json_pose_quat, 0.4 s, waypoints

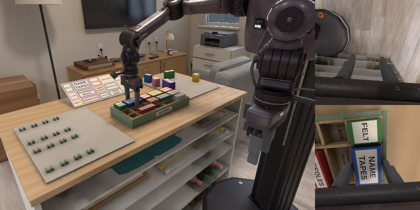R 541 -333 61, 0 0 -100, 40 -92 0, 63. L 389 298 167, 0 0 -100, 91 41 0, 51. Base. Camera 737 601 467, -30 -86 -41, -94 33 0
{"right": {"position": [0.541, -0.333, 0.061], "rotation": [0.000, 0.979, 0.206, 0.001], "gripper": 0.063}, "left": {"position": [0.389, 0.298, 0.167], "rotation": [0.001, -0.541, -0.841, 0.002], "gripper": 0.051}, "base": [0.000, 0.000, 0.000]}

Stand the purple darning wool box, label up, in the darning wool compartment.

{"right": {"position": [0.527, -0.345, 0.099], "rotation": [0.000, 0.979, 0.201, 0.000]}}
